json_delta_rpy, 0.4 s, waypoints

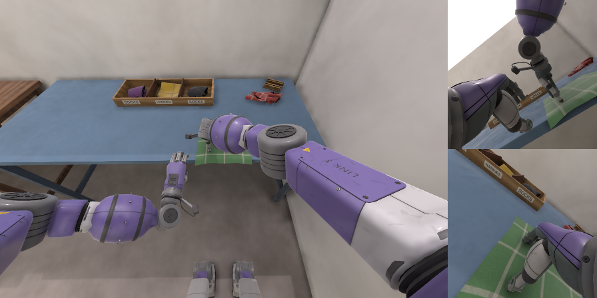R 597 70 14, 1 0 -100, 100 3 1, 94, tips 16 -6 124, 21 102 126, 4 104 125, -13 104 121. L 434 157 67, 77 0 -64, -64 0 -77, 46, tips 14 -16 124, 21 -77 125, 4 -77 125, -13 -78 121. Base. Head 0 54. Camera 121 0 601, 59 0 -81, 0 -100 0

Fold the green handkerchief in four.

{"right": {"position": {"x": -8.2, "y": -0.6, "z": -1.9}, "rotation": {"roll": 0.3, "pitch": 0.3, "yaw": 0.0}, "grip": 0.97, "thumb": {"thumb_x": -0.3, "thumb_y": 0.2, "thumb_z": -0.5}, "index": {"index_x": 0.1, "index_y": 1.9, "index_z": -0.1}, "middle": {"middle_x": -0.1, "middle_y": -1.3, "middle_z": 0.4}, "ring": {"ring_x": 0.1, "ring_y": -0.5, "ring_z": 0.4}}, "left": {"position": {"x": 0.2, "y": 0.1, "z": -0.2}, "thumb": {"thumb_x": 0.1, "thumb_y": 0.2, "thumb_z": 0.0}, "index": {"index_x": 0.0, "index_y": -0.2, "index_z": 0.0}, "middle": {"middle_x": 0.1, "middle_y": 0.4, "middle_z": 0.0}, "ring": {"ring_x": 0.1, "ring_y": 0.1, "ring_z": 0.2}}, "base": {"forward": 0.2, "left": 0.3, "turn_left": 0.0}, "head": {"pan": -0.1, "tilt": 0.0}}
